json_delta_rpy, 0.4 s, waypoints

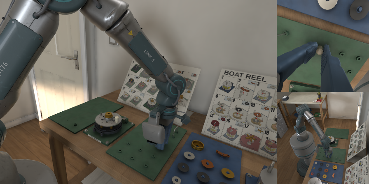R 53 -525 25, 0 0 -100, -58 81 0, 16. Base. Camera -368 -244 431, 86 -35 -37, -35 -93 7

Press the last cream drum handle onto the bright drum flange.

{"arm": {"position": {"x": 0.9, "y": 0.5, "z": 3.1}, "rotation": {"roll": 0.1, "pitch": 0.0, "yaw": 0.0}, "grip": 0.12}, "base": {"forward": 0.0, "left": 0.1, "turn_left": 0.0}}
